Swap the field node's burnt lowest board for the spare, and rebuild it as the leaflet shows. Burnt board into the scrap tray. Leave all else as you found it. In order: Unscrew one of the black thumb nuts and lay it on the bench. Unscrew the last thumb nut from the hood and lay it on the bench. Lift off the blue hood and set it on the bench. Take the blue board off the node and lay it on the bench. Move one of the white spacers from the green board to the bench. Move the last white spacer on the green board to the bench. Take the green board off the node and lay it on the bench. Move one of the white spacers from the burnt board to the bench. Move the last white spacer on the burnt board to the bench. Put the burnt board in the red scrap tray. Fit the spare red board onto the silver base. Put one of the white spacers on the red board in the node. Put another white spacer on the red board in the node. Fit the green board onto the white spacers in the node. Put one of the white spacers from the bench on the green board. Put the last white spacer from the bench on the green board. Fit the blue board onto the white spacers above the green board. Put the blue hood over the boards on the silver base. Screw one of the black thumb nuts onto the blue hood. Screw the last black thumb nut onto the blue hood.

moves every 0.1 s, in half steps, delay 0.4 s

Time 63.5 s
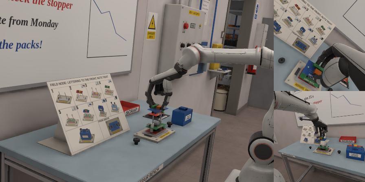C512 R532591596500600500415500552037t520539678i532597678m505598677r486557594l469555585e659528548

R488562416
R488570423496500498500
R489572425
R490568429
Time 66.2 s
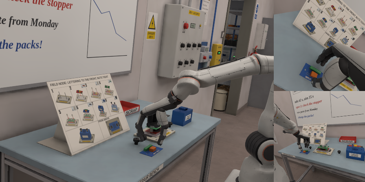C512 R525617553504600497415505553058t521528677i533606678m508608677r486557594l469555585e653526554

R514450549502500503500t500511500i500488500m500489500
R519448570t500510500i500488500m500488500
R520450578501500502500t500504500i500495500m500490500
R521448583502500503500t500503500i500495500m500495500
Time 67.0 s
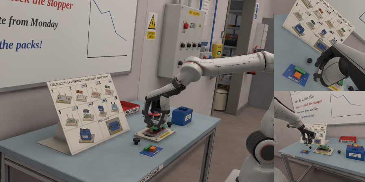C512 R529602572501600498415502552021t522545677i534588678m509587678r486557594l469555585e662528552

R524482595504500502500t501515495i499492497m499492497r500501496l500501497
R523490593504500502500t500497501i500501501m500500501r500500501l500500501
R524496591505502504500l500500502
R521502580505502504500i501505502
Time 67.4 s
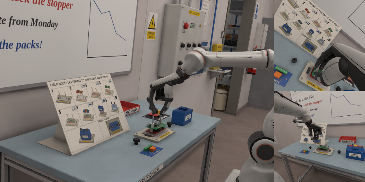C512 R534593591498600500415499552014t522550676i533585678m509586677r486557593l470555584e664529547

R515516553
R508526529503500501500
R504520509
hold
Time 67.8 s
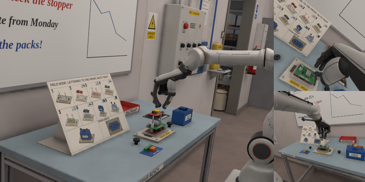C512 R538592611496600501415496552016t522548676i533585678m509585678r486557594l470556585e660528543

hold
hold
R500518500
R501536502
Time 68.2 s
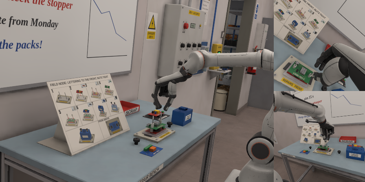C512 R539596614495600502415495552017t522547677i534585678m509585678r486557594l470556585e659528543

R501548502
R502546499
R502538499
R502530499
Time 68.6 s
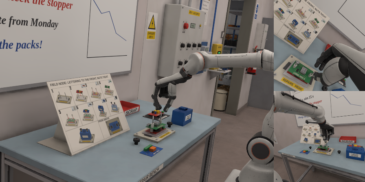C512 R539600614496600503415495552017t522547677i534585678m509585678r486557594l470556585e659528544

R501524502
R500522500
R500512500
hold
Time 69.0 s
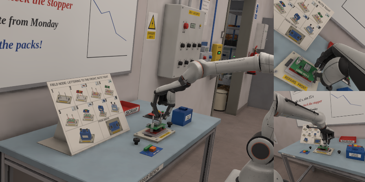C512 R539609614496600503415495552017t522547677i534585678m509585678r486557594l470556585e658528544

hold
hold
Rt500503500i500496500m500497500
Rt500506500i500494500m500494500
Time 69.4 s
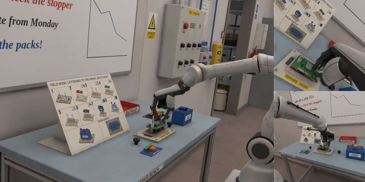C512 R539612614496600503415495552017t522547677i534585678m509585678r486557594l470556585e657527545

Ri500494500
Rt500505500i500494500m500494500
Rt499500500i500494500m500494500
Ri500496499m500498499
Rt500506498m500499498r500500499l500500499
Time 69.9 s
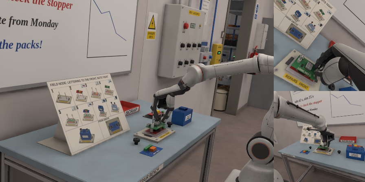C512 R539612614496600503415495552008t522551677i534580678m509580678r486557594l470556585e657527545

Rt501509498i499499499m500499499r500500496l501500496
Rm500498499
R501494502t501506498r500500496l501501496
R501486502t501505499r500501496l500501497
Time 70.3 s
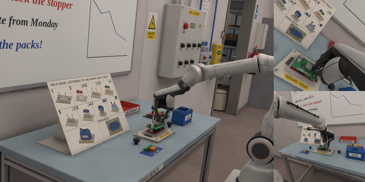C512 R539612614495600503415495552005t521551677i534576678m509578678r486557594l470556585e657527545

R501468502l500501497
R501454502r499501497
R500448500t501506498r499501498
R500448500l500500499
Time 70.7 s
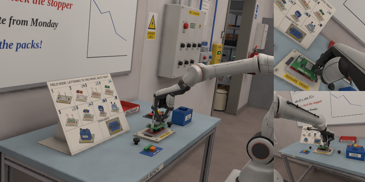C512 R539611614495600503415495552004t521552677i534577678m509578678r486557588l470557580e658528544

R501448502r500501498l500500498
R501450504i499497499r500501498
R499462516
R497480531
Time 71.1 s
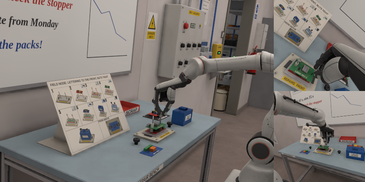C512 R539600614495600503415495552003t521553677i534577678m509578678r486558586l469557578e659528543

R493510553
R489536573
R488556581
R489566583
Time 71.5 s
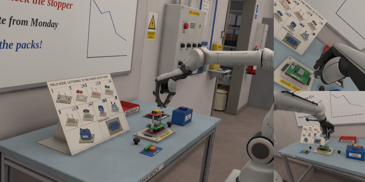C512 R539592618495600503415495552003t521553677i534577678m509578678r486559584l469557576e657528544

R491568579
R491570579
R492568573
R493564563
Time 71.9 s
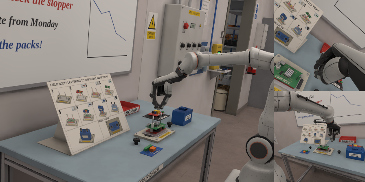C512 R536603634496600502415496552003t521553677i534577678m509578678r486559584l469557576e646526552

R495552542
R499538523
R502524506
R502518499
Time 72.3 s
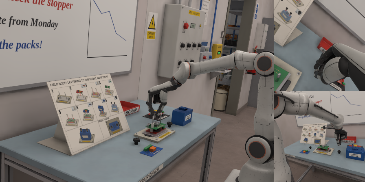C512 R534617650496600501415496552003t521553677i534577678m509578678r486559584l469557576e635527563

hold
R502502499
hold
hold
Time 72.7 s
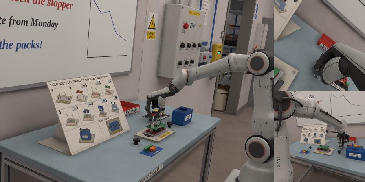C512 R533624653496600502415495552003t521553677i533577678m509578678r486559584l469557576e633528566

Rt501503499i500499499m500499499
Rt500499500i500499500m500499500
Ri500501500m500501500
Rt500499500i500502500m500502500
Rt500498500i500503500m500503500
Rt500497500i500503500m500504500
Rt500495500i500507500m500507500r500499503l500500502
Rt500497500m500505500r500501505l500500504
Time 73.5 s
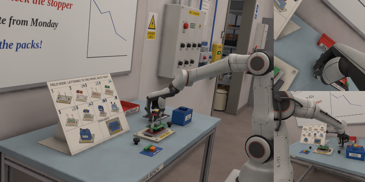C512 R533624653495600503415495552006t521551677i534578678m509578678r486559584l469557576e633528566

Rt500499500i500504500r500500505l500500504
Rr500501504l500500504
R502486499r500500503
R502462499r500500503l501500502
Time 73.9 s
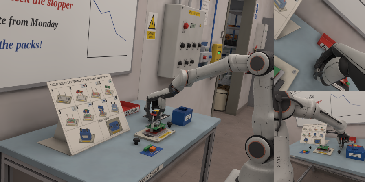C512 R533625653495600503415495552016t521547677i534584678m509585678r486558586l469557577e633528566

R501442497r500499502
R501436494l501499501
R500438476501500502500r500499501
R496440449503500505500r500499501l500499501
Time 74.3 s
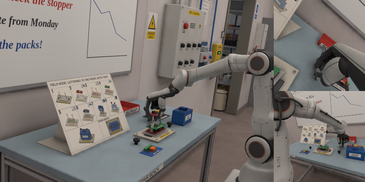C512 R533623653495600503415495552018t521547677i534586678m509586678r486559591l469557582e633528565

R497442425506500508500r500499501l501499501
R497442415507500510500
R496446410505500511500
R494450407505500511500
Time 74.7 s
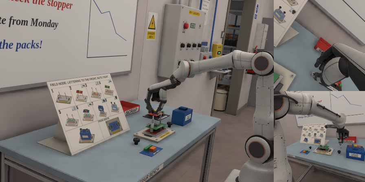C512 R533609649494600504415493552018t521547677i534586678m509586678r486558593l469556583e639526559

R495458401505498511500
R496470399505498511500
R494482400506498513500
R493490395506498513500
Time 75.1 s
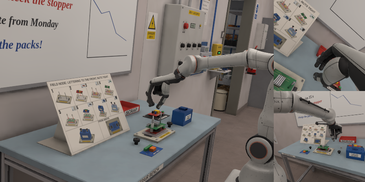C512 R532597631486599509416483552018t521547677i534586678m509586678r486557594l470555584e653527547

R494504407505500511500
R495520426501500509500
R497540456499498506500
R498556482498498501500
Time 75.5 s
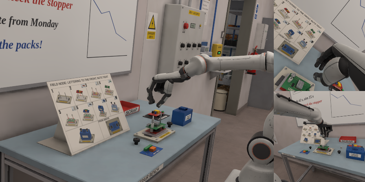C512 R530591609477596515418472550018t521547677i534586678m509586678r486557594l470555584e669530542

R499566496
R500566500
R501556502
R501540502
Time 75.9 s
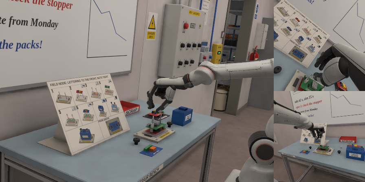C512 R529597596471594518420466549018t521547677i534586678m509586678r486557594l470555584e675532545

R498522501
R495510503
R495502506499500498500
R496498505497500495500
